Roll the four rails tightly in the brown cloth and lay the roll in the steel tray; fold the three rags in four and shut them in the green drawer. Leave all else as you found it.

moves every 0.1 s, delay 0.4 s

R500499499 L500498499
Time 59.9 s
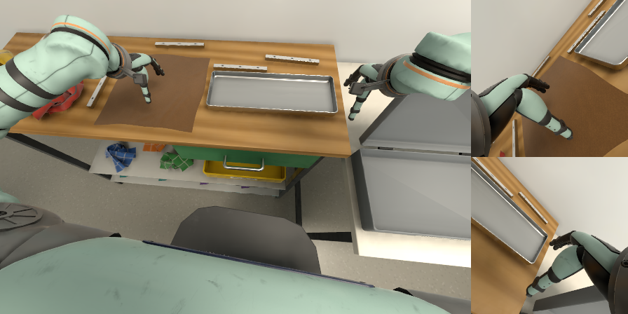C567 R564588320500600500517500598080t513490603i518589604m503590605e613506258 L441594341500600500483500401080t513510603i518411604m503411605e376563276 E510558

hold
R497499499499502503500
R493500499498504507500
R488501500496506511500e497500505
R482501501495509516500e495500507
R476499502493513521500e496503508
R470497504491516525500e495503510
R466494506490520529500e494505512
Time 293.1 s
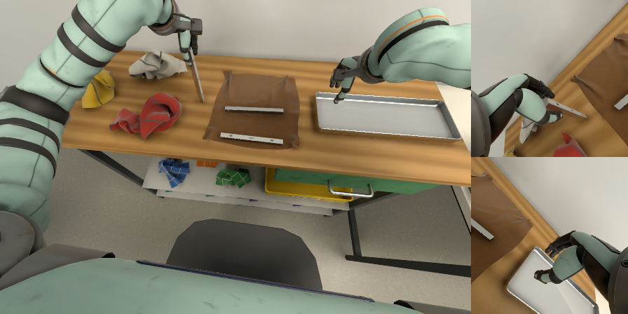C564 R558587334500600500512500599039t512513605i518565605m504565605e616534267 L469575354500600500487500401027t513481604i517441605m504440605e405564302 E508555

R479508502
R482508501 Lm500501500
R485509501e487505511 Lt501492498i500505498m500501499
R485509501i500499500m500499500 Lt500497500i500504500m500504500
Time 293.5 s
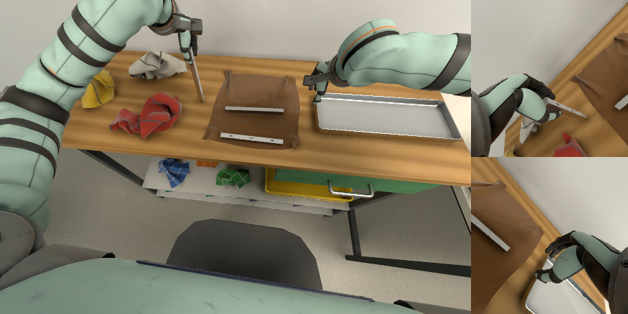C564 R547592336500600500509500600036t513515605i518564605m504564605e609538275 L469575354500600500487500401020t513476604i517444605m504442605e405564302 E508555

R485508501
R486508501 Lt499504501i500497501
R485509501 Lt500498500i500501500m499500500
R485509501t500501500 Lt501489497i500506498m500501499
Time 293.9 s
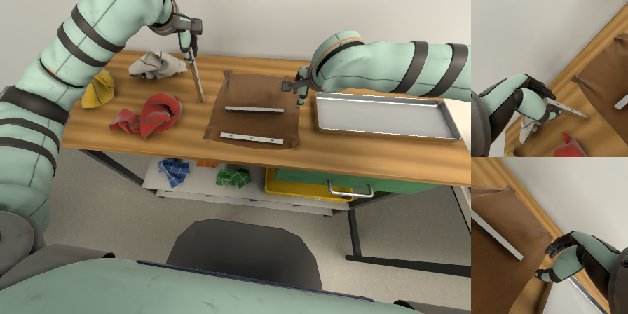C564 R539596338500600500508500600035t512516605i518564605m504564605e603541281 L469575353500600500487500401015t513474604i517447605m504445605e405563302 E508555

R486508501 Lt502482494i500511496m500504498
R487507501 Lt502483493i500511495m500506497
R492504500 Lt501483494i499512496m500507497
R497501499 Lt501484494
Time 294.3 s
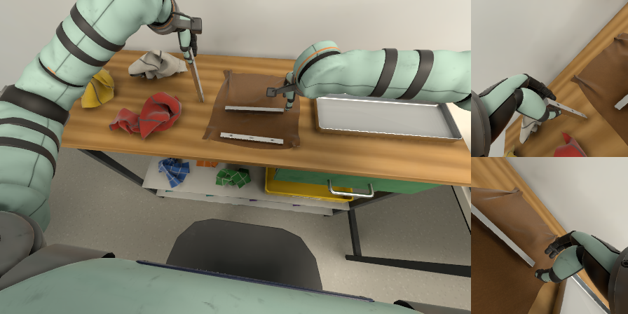C564 R532601339500600500508500600035t512515605i518563605m504563605e598543285 L469575353500600500487500401014t513475605i517447606m504448605e405563302 E508555

Lt499493498i500502500
hold
hold
Lt499491497
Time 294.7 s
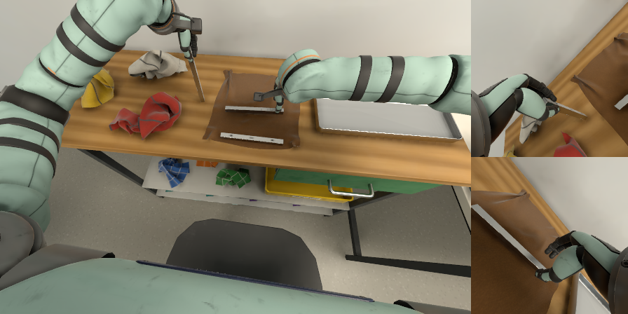C564 R527604339500600500508500600034t513516605i518563605m504563605e593546287 L469575353501600500487500401004t514468603i518454603m503448605e405563302 E508555

hold
R501498499
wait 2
Lm501508497
hold
L500497499
L500494499
L500492499
L500491498t498491497
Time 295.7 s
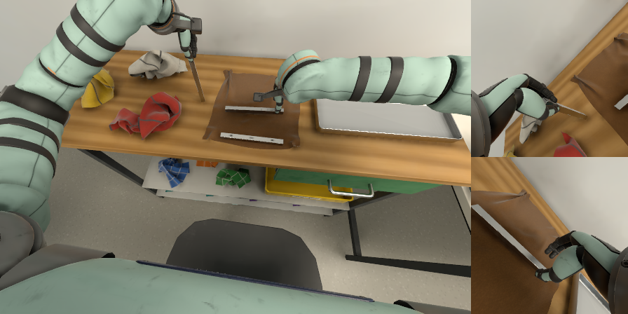C564 R527604340500600500508500600034t513516605i518563605m504563605e593546288 L469575353501600500487500401005t514469603i518454604m503448605e405563302 E508555

L501491498i499503499
L501490498t499488496i499504499m501509496
L498486499t499486495i499505498m501510496
L495479499t499486494e501491503
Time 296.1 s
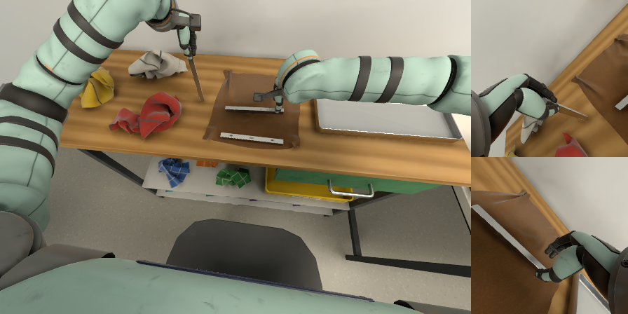C564 R527604340500600500508500600034t513516605i518563605m504563605e593546287 L469573353501600500487500401005t514469604i518454604m503448605e405562302 E508555

L494474498t499485494i500506498m501511495
L494473497i500505498
L493473497
L493473498
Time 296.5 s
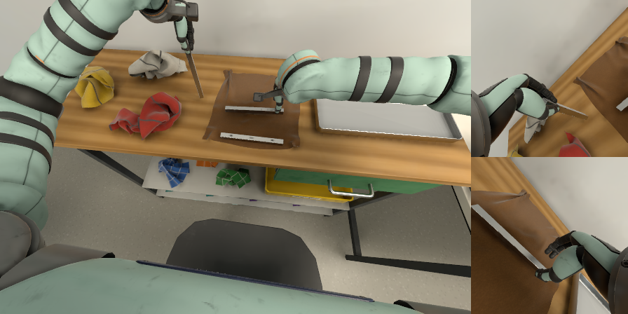C564 R527604339500600500508500600034t513516605i518563605m504563605e593546287 L468567353501600500487500401004t513468604i517455604m503448605e405558303 E508555

L486478497
L473486494e484498490
L464492492
L461494492
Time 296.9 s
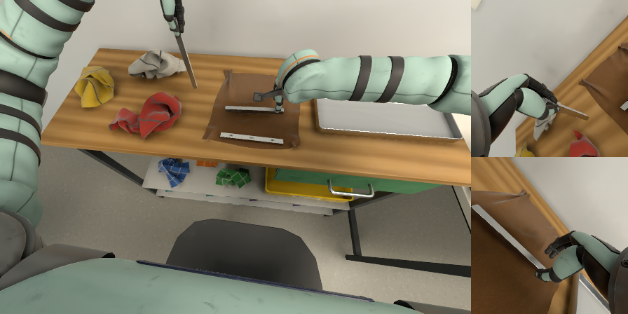C564 R527604339500600500508500600034t513516605i518563605m504563605e593546287 L465558353501600500487500401004t513468604i518455604m504448605e403552303 E508555

L461495492
L462495492e478504480
L471495494e486504486
L487496496
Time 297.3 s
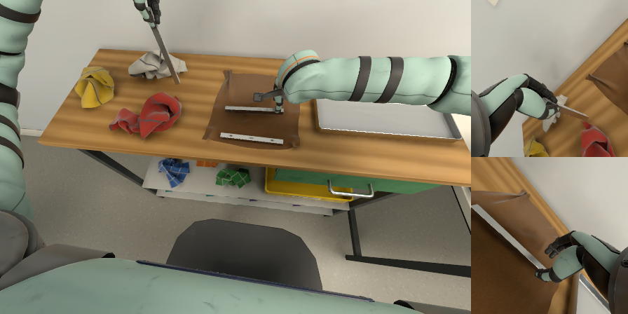C564 R527604340500600500508500600034t513516605i518563605m504563605e593546287 L453553351501600500487500401004t513468604i518455604m504448605e396549299 E508555

hold
hold
Li499503499m500512494
hold
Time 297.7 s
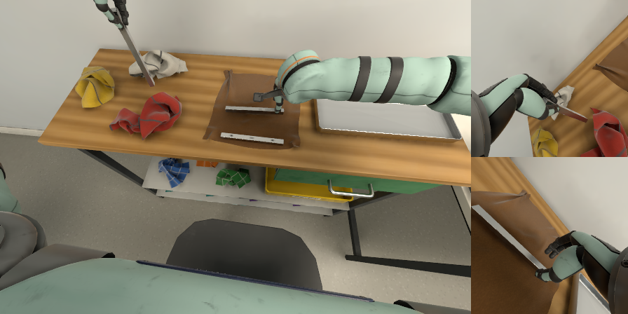C564 R527604340500600500508500600034t513516605i518563605m504563605e594546288 L439552349501600500487500401004t513468604i518455604m504448605e386551291 E508555

R500501499
R500505499
R501508498
R501510498
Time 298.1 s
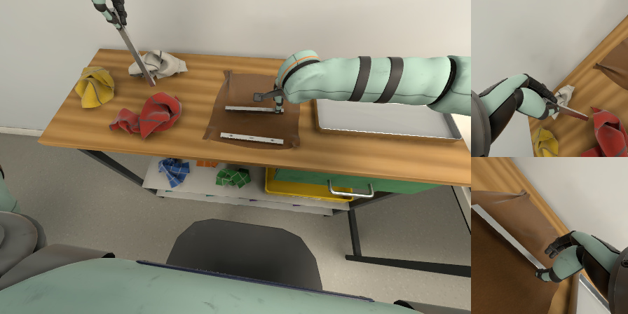C564 R527604340500600500508500600034t513516605i518563605m504563605e593546287 L439552349501600500487500401004t513468604i517455604m504448605e386550290 E508555

R501510499
R501509499
R500506498
R500502498
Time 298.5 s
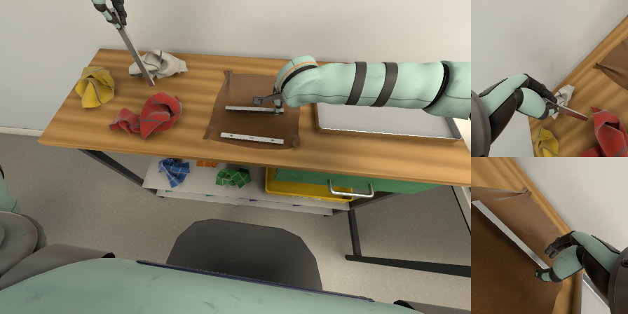C564 R527608340500600500508500600034t513516605i518563605m504563605e593549288 L439552349501600500487500401004t513468604i517455604m504448605e386550290 E508555

hold
hold
R501498499t500501500i500499500
Rt500505499i500496499m500498499
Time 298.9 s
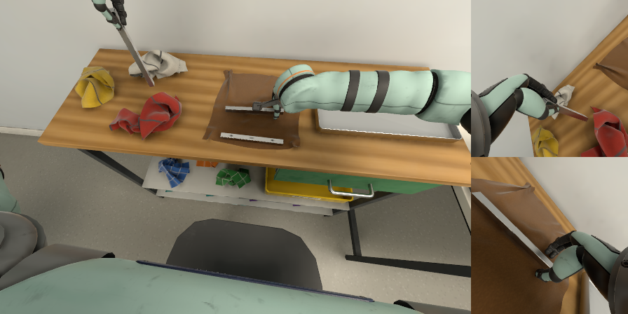C564 R527612340500600500508500600034t513516605i518563605m504563605e593551287 L439552349501600500487500401004t513468604i517455604m504448605e386550290 E508555

Rt500502500i500498500m500498500
Rt500502500m500499500
Rt501505499i500497500m500498500
Rt501500500i500499500m500500501
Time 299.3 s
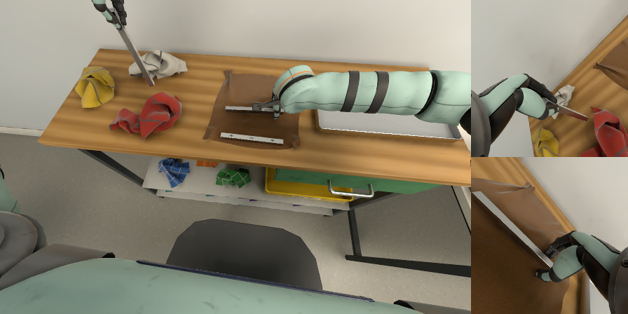C564 R527612340500600500508500600032t513517604i518561605m504563605e593551287 L439552349501600500487500401004t513468604i517455604m504448605e386550290 E508555

Rt500504500i500497500m500498500
Rt500500501i500499500
Lt498486494m500513494
Rt500504499i500496499m500497499
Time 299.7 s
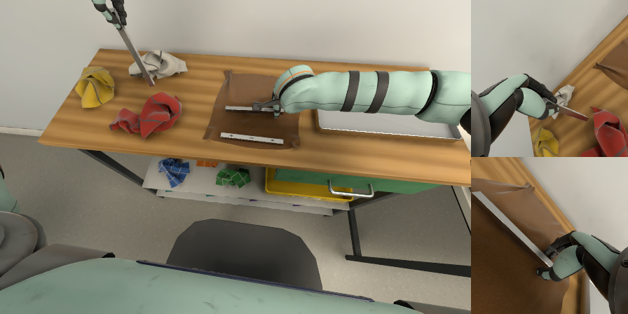C564 R527611340500600500508500600026t513521604i518559605m504561605e593551287 L439552349501600500487500401004t513468604i517455604m504448605e386550290 E508555

Rt500503500i500496500m500495500
hold
Rt499500500i500501500m500501500
Rt500505499i500498500m500499500
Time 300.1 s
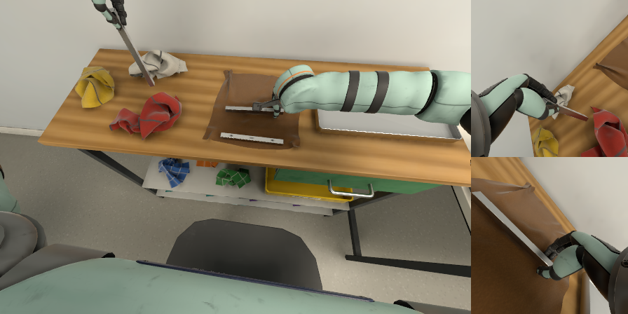C564 R527611340500600500508500600023t513522605i518557605m504559605e593551287 L439552349501600500487500401004t513468604i517455604m502449605e386550290 E508555

Rt500504500i500496500m500496500
Ri500497500m500496500 Li500503499m503513493
Rt500502500i500496500m500496500
Rt500504500i500501500m500496500
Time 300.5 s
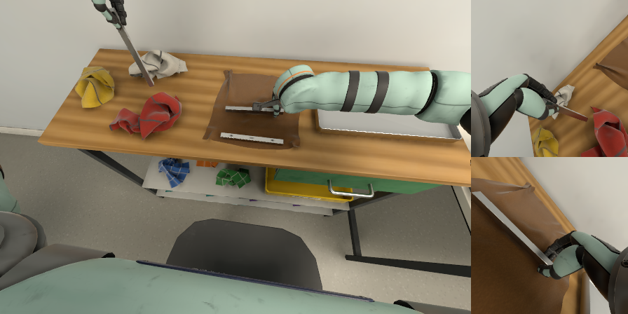C564 R527611340500600500508500600018t513524604i518555605m504556605e593551287 L439552349501600500487500401003t513468603i517455604m502449605e386550290 E508555

Rm500496500
Rt499500500i500499500m499500500 Lt498485494i500501500m499512494
Rt500504498i500496499m500499499
R501499499t501508497i500493498m500497498
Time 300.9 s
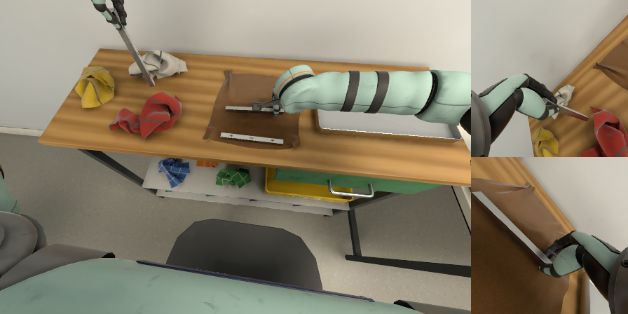C564 R527611340500600500508500600011t513528604i518551605m504552605e593551287 L439552349501600500487500401004t513469604i517455604m505448605e386550290 E508555

Rt501510497i500493498 Lt499485494m501513493
hold
Rt501509497m500497499
hold
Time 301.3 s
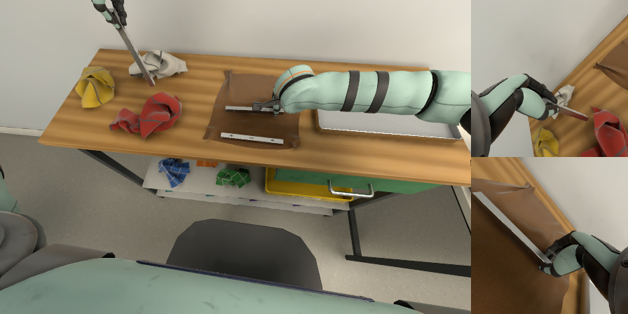C564 R527612340500600500508500600009t513529604i518551605m503551605e593551287 L439552349501600500487500401004t512469603i517455604m503448605e386550290 E508555

hold
L505500503500508500500
L510503506501515500500
L512505508501518500500
